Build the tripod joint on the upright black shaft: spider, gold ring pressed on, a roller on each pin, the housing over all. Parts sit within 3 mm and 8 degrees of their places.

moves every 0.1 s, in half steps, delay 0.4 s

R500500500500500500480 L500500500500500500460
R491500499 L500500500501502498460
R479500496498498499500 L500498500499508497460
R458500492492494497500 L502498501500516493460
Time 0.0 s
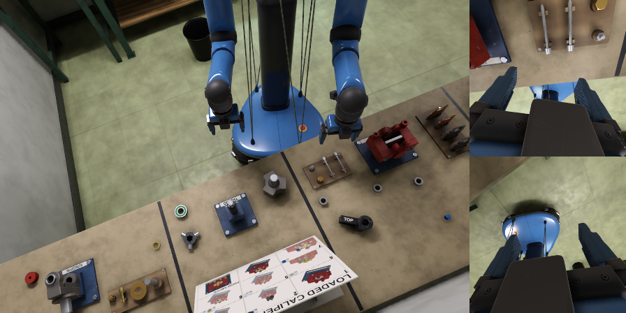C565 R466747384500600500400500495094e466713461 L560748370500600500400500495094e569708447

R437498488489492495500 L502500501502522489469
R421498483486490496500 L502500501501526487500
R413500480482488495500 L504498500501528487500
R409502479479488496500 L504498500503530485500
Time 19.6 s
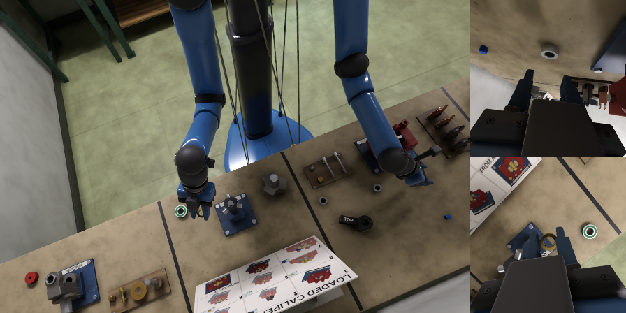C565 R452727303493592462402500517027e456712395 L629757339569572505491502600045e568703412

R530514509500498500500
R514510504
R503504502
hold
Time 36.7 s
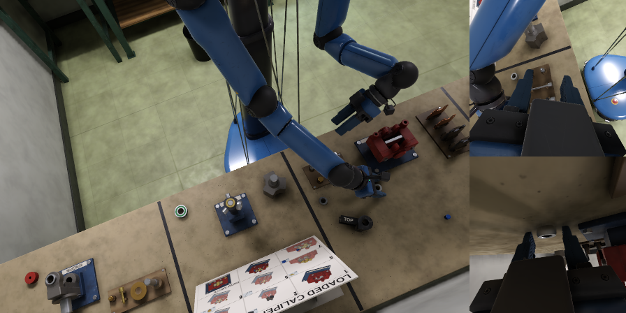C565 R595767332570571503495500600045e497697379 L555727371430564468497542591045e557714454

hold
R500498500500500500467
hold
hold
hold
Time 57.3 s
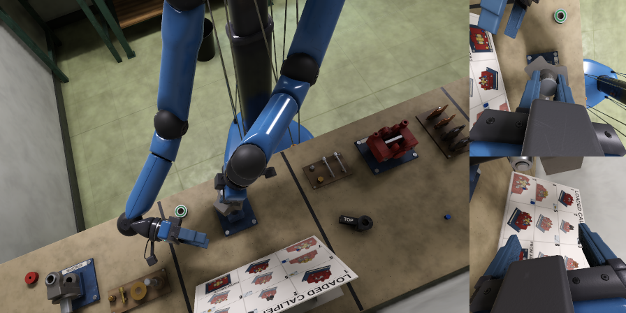C565 R454730284597512478512401498094e431694364 L469710312464593498494500600026e524672384

R501498503
hold
R501498503
L505498503
L507504504502500501500
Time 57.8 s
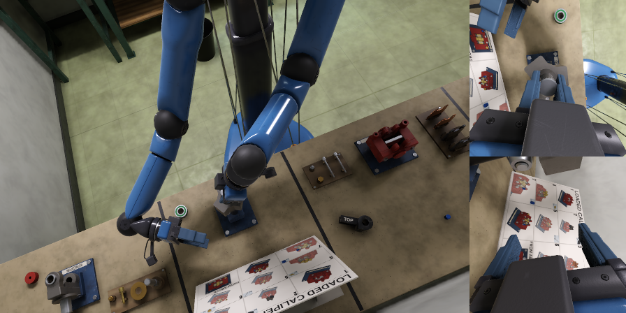C565 R454730284597512478512401498094e431695364 L469710312464593498494500600026e524672384

L504514505
L501520503
L501524503
L501520503
L501510503
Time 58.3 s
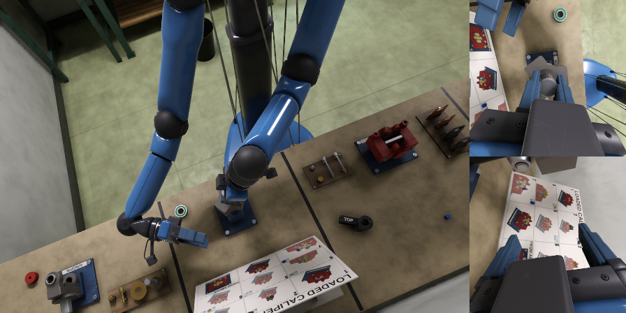C565 R454730284597512478512401498094e431695364 L470712313464593499494499600026e524673385

hold
L502492501
hold
L502494501
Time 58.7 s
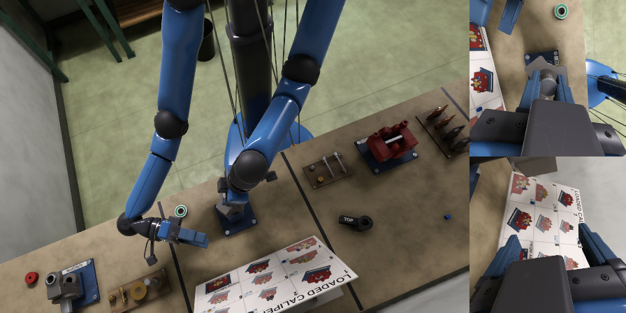C565 R454730284597512478512401498094e431695364 L470717313464593499494499600026e525674385

L501504503
L501512503
L501516503
L502514501
hold
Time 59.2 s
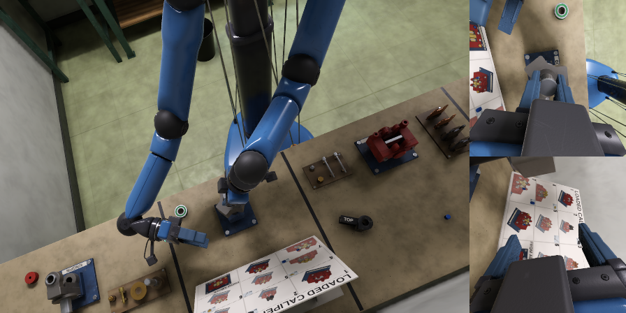C565 R454730284597512478512401498094e431695364 L470718313464593499494499600026e525674385

L502500501500498500520
hold
L501500503500500500500
hold
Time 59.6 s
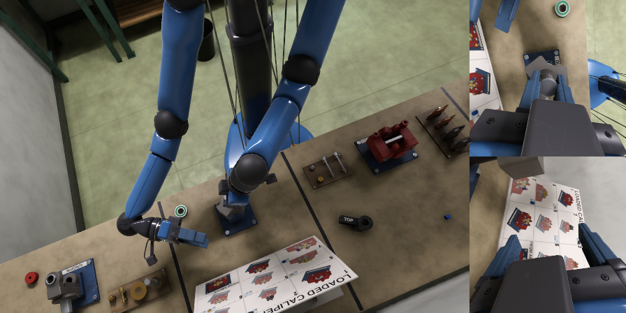C565 R454730284597512478512401498094e431695364 L470723313464593499494499600026e525675386

hold
hold
hold
hold
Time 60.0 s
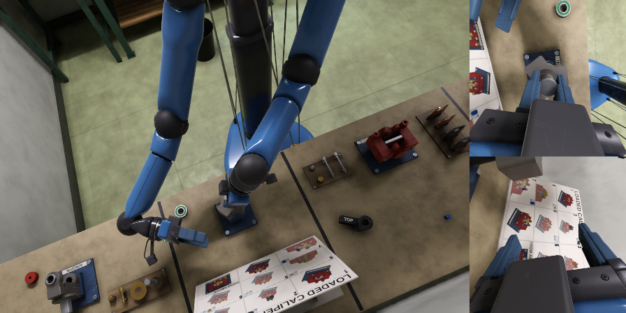C565 R454730284597512478512401498094e431695364 L470723313464593498494500600026e525675386

hold
L500500500
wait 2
L500486500
L500470500
L500452500
L501442503500500500540
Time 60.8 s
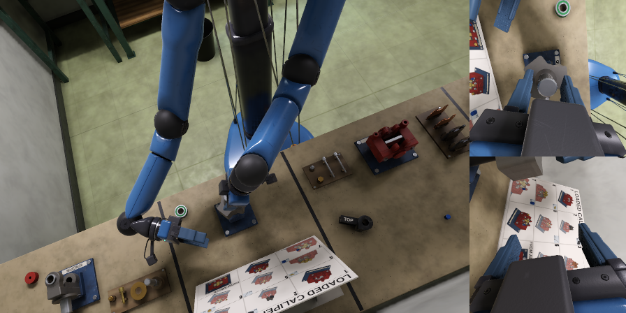C565 R454730284597512478512401498094e431695364 L470723313464593498494499600046e525675386

L504444512496498502540
L510454525490496505540
L522468547486496507540
L532474568486496507534
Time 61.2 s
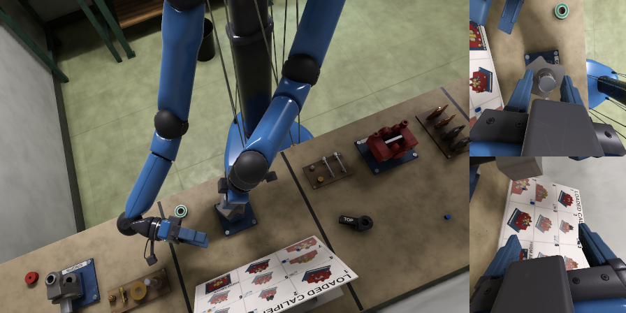C565 R454730284597512478512401498094e431695364 L470717313464593498494499600046e525674385

L536484578485494509500
L534494577484494511500
L528500561487496509500
L519500541492496505500
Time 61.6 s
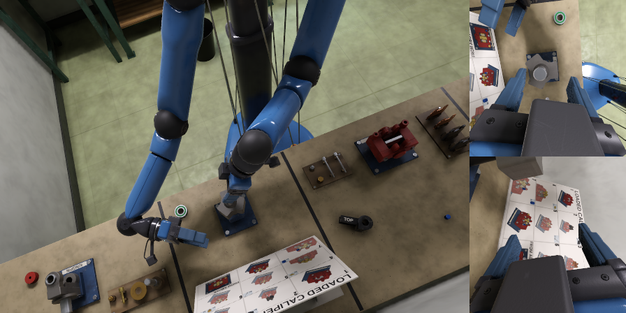C565 R454730284597512478512401498094e431695364 L472706318461592491491506599074e527682391

L509502520496498502500
L501502506
hold
hold
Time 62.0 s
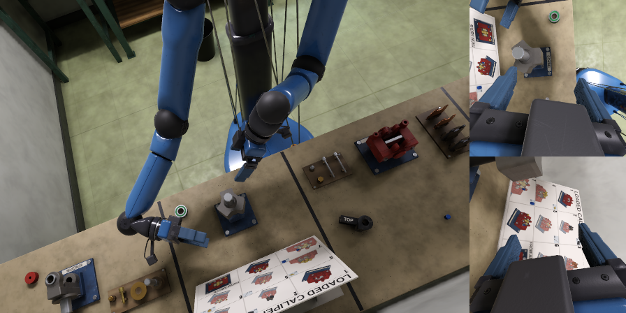C565 R454730284597512478512401498094e431695364 L479704333456587479487517598094e534697406

L502500501
hold
hold
hold
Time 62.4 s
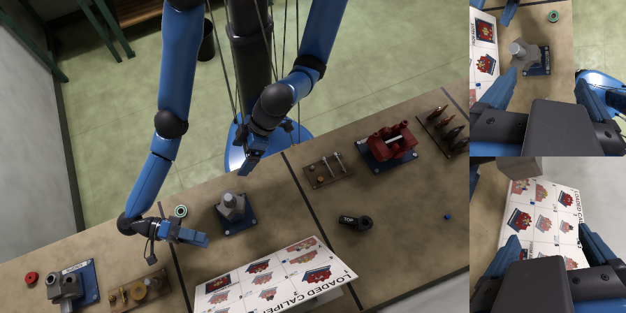C565 R454730284597512478512401498094e431695364 L480704337455586476485519597094e535700409

hold
hold
hold
hold
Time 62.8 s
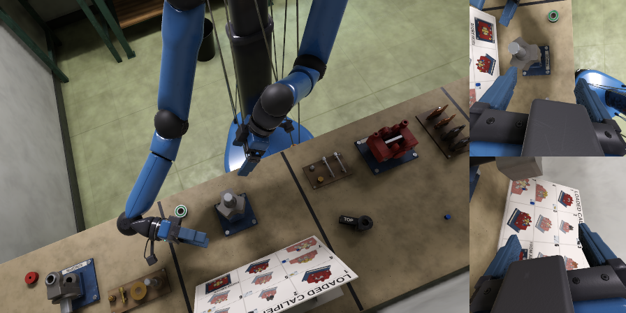C565 R454730284597512478512401498094e431695364 L480704337455586476485519597094e536700409

hold
hold
hold
hold
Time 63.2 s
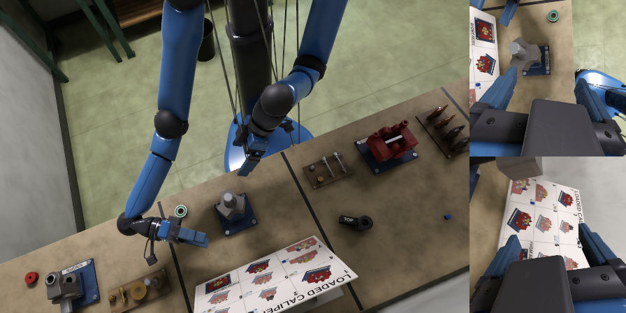C565 R454730284597512478512401498094e431695364 L480704337455586476485519597094e536700409

hold
hold
hold
hold
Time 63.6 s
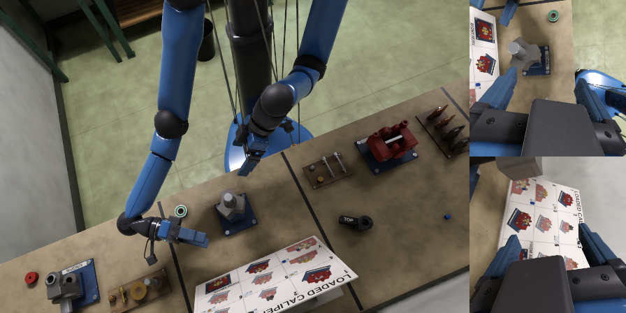C565 R454730284597512478512401498094e431695364 L480704337455586476485519597094e536700409

done
